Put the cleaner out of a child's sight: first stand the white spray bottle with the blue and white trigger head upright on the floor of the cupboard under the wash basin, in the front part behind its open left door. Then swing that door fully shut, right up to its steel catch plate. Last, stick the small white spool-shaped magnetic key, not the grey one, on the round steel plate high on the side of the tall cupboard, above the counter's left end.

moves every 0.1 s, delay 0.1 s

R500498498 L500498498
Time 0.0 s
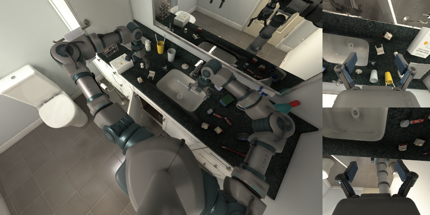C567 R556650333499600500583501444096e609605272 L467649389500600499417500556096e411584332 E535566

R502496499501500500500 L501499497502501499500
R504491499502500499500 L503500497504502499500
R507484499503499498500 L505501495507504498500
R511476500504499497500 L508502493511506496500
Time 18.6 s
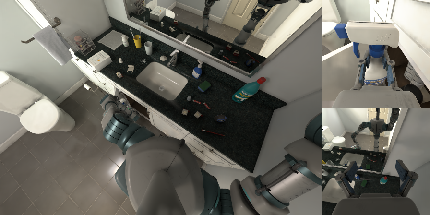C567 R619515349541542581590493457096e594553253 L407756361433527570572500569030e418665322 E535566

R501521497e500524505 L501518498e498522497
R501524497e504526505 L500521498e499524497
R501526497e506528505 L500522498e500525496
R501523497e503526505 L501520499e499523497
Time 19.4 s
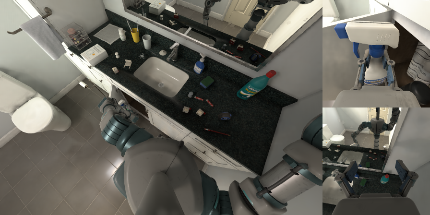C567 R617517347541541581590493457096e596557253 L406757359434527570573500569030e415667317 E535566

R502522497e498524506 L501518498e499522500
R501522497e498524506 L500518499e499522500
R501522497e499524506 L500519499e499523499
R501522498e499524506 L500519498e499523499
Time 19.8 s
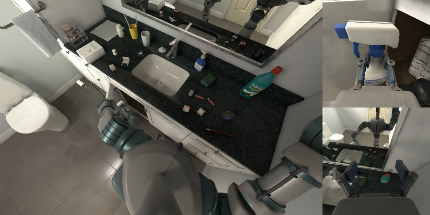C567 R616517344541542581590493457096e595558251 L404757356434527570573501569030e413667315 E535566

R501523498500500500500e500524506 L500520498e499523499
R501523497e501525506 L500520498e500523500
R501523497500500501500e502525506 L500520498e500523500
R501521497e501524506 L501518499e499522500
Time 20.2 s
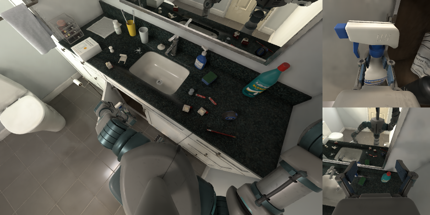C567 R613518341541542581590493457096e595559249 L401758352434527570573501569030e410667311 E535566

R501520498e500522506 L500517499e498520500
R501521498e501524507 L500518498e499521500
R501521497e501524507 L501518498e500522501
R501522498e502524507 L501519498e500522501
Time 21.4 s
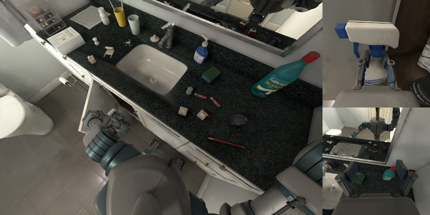C567 R602516324541542581590493457096e589561238 L388756334434527570572501569030e396666293 E535566

R501522497e504525509 L500519499e501523501
R501521498e503525509 L500519499e501522501
R500519497e502523509 L500517499e500521501
R500518497e502522509 L500516499e500520502
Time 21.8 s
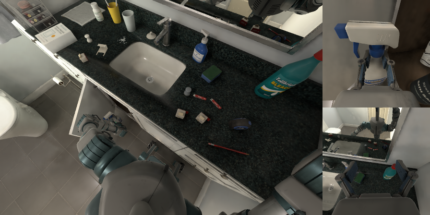C567 R596515316541542581590493457096e586561233 L383755326434527570572501569030e391665286 E535566

R500518497e502522509 L501516499e500520501
R500519497e503523509 L501517500e500521501
R500519497e502523509 L501517500e500521501
R500516496e501522509 L501515500e499520501
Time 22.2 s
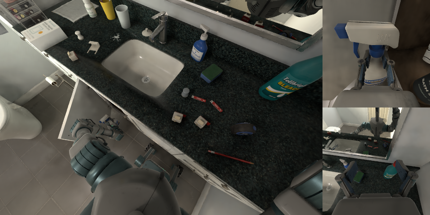C567 R590513307541542581590493457096e582560227 L377753317433527570572501569030e385663278 E535566

R499513496e499519509 L501512499e498518502
R499509495e498516508 L501509500e498515502
R499507496e498512507 L501506500501500500500e499512500
R499503496501500500500e498509506 L500503500e500509498
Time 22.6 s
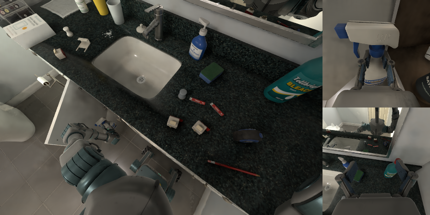C567 R584508299541542581590493458096e576557222 L372749310433527569572501569030e378659271 E535566

R499500495e499505505 L500500500501500500500e500506498
R500499496
L501496499
hold
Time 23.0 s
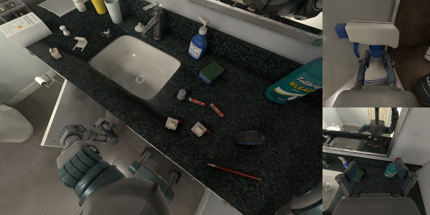C567 R583507297541541581590493457096e576556222 L372748310434527570572500569030e377659269 E535566

hold
L501498504501502501500
L503497510501504500500
L506497518500507500500
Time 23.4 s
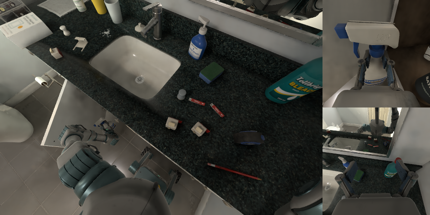C567 R583507297541542581590493457096e576556222 L373748312436526572574499567030e378659270 E535566

L508497525500510501500
L510497534501512501500
L513496540500514500500
L514496542500515500500
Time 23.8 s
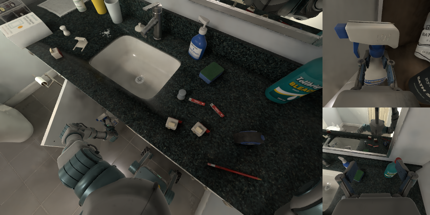C567 R583507297541542581590493457096e576556222 L377748326449526582585500553030e379658273 E535566

L514496542500516501500
L514497542500516501500
L514496543500516501500
R501499497 L514496542500516500500
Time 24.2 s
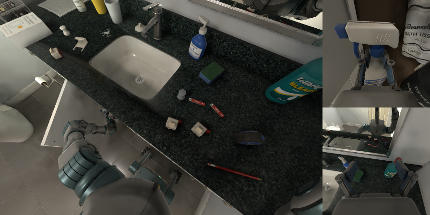C567 R583507297541542581590493457096e576556222 L382749345470526592595500531030e382658277 E535566

L513497540500515500500
L511500534500513501500
L509502528500511501500
L507504519500507501500
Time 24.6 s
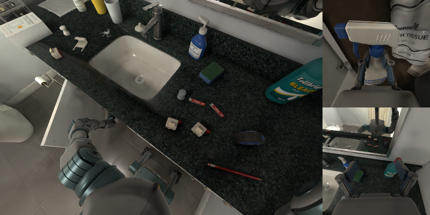C567 R583507297541542581590493457096e576557222 L387750361489525596599500511030e387661279 E535566

L504504511500504500500
L502503504500502500500
L501501500
hold
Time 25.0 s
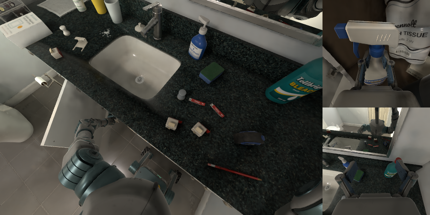C567 R583507297541542581590493457096e576556222 L388753364493525596600500507030e392665279 E535566

L501497498
hold
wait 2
L500498499
L500500499
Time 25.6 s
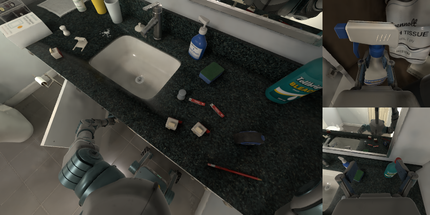C567 R583507297541542581590493457096e576556222 L388754364493526596600500508030e393666279 E535566

L500502498
L500502498500499500500
L501502498
L500500499
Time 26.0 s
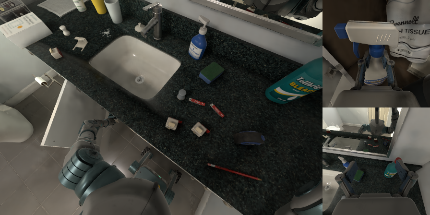C567 R583507297541542581590493457096e576557222 L388756364492526596600500508030e396669278 E535566

L500501499
L500501499
L501503498
L501495498
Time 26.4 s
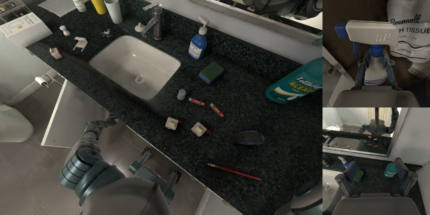C567 R583507297541542581590494457096e576557222 L387758365492525596600499508030e399672278 E535566

L502495498
hold
hold
hold
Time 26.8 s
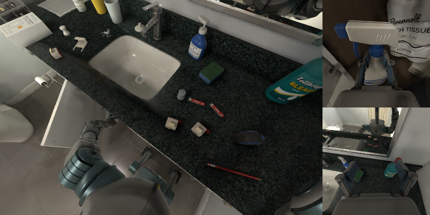C567 R583507297541542581590493457096e576556222 L388757365492526596600500508030e397670278 E535566

hold
L501497499500500500510
hold
hold
hold
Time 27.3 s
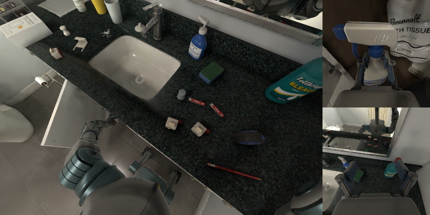C567 R583507297541542581590494457096e576557222 L388757365492526596600500508040e397670279 E535566

L500498496
L501497493
L501497487
L501497479
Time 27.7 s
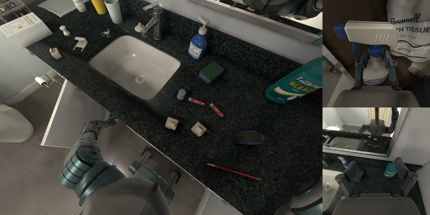C567 R583507297541542581590494457096e576557222 L388757363492526596600500508040e395669278 E535566

L502497471
L503496465
L503495460
L503493455
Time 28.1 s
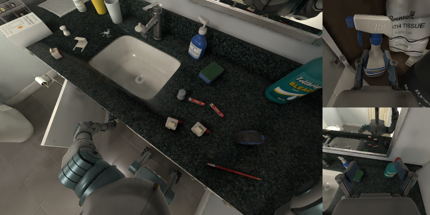C567 R583507297541542581590494457096e575557222 L389757350492527596600500508040e386664275 E535566

L503492451
L504492450501501500500
L504492451
L503492454
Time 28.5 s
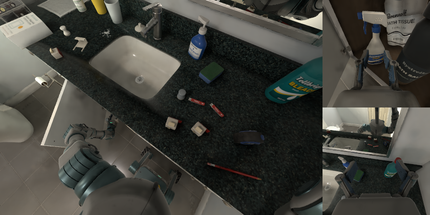C567 R583507297541542581590494457096e576557222 L390754329492527596600500508040e379661270 E535566

L503493461
L502495472
L501497484e501502498
L501498493
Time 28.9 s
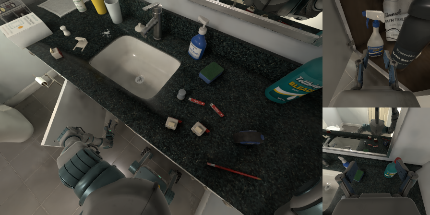C567 R583508297541542581590494457096e575557223 L391752315492526596600500508040e376660267 E535566

hold
hold
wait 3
L500499500
hold
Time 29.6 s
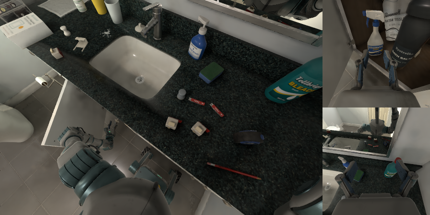C567 R583508298541542581590494457096e576557223 L392752314492526596600500508040e377660267 E535566

hold
hold
R500497497 L500497500
R499493496 L501494501
R498488496e495493501 L501489501501500499500e498494495
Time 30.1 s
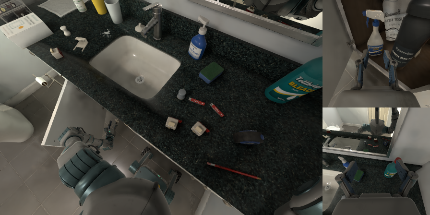C567 R583507297541542581590494457096e575556222 L392752314492526596600500508040e377660267 E535566

R498484496501500499500e494489501 L501485501e498490491
R498479495e494485500 L501481500e498486491
R500479496e492482499 L500479499e498483493
R500475497e489477497 L500475500e496479494
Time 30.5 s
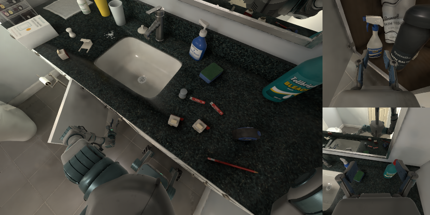C567 R586507302541541582590493458096e576557227 L397753321493525596600499508040e379661270 E535566

R500472497e486474496 L500471500e494477494
R500473498e488475496 L500472500501500500500e495478494
R500477498e492479497 L500477500e498481494
R501479498e493480498 L501479499e499482495
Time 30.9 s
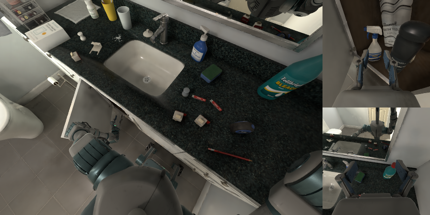C567 R592507311541541581590493458096e578557234 L403754330493525597600499508040e383662276 E535566

R501479498e493480497 L501477499e498481495
R500477498501500500500e492479497 L500477499e498480495
R500479498e493480498 L499478499e499481495
R500479498e492479497 L500478500e499481496
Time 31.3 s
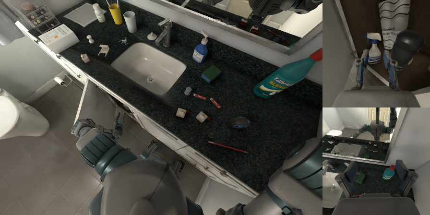C567 R598509318541540582590493457096e580558240 L408755338493524597600499508040e388664282 E535566

R501479499e492478497 L500478499e498482496
R501479498e492478497 L500479499e499482495
R500480498e493480498 L500480499e499482495
R501481498e493480498 L500479499e499482496
